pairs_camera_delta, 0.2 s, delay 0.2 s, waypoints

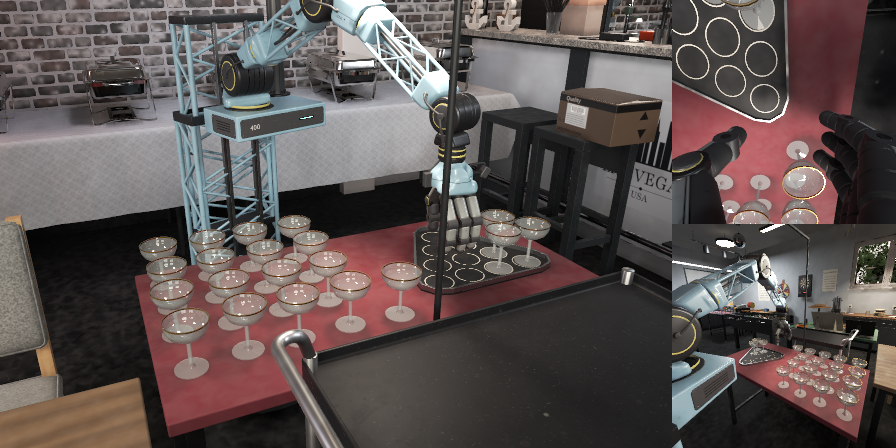R 256 20 1298, 1 92 39, 32 36 -88, 102, tips 0 -63 176, 30 55 178, 0 62 178, -30 55 178. Base. Camera 689, -1 -92 -39

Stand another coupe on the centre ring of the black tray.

position x=-79 y=+19 z=-55 rotation rx=+0.0 ry=+4.6 rz=+1.9 grip=-1 thumb thumb_x=+0 thumb_y=+0 thumb_z=+0 index index_x=+0 index_y=+0 index_z=+0 middle middle_x=+0 middle_y=+0 middle_z=+0 ring ring_x=+0 ring_y=+0 ring_z=+0 | base forward=+0 left=+0 turn_left=+0.0
